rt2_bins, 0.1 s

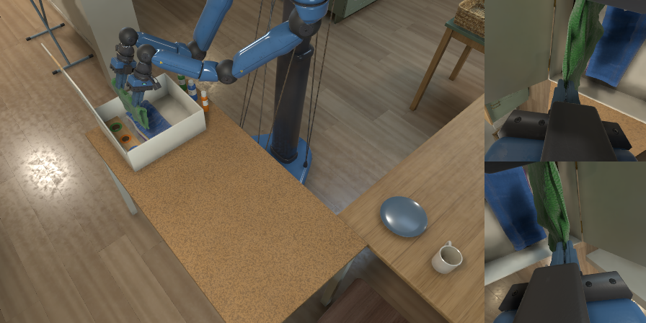R 624 -318 277, 45 0 -89, 89 0 45, 7. L 625 -174 277, 45 0 -89, -89 0 -45, 7. Base. Camera 985 1007 1408, -36 -47 -81, -78 63 -2

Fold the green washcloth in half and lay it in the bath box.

0 129 127 122 128 130 128 243 129 126 122 127 132 128 244 128 128 128
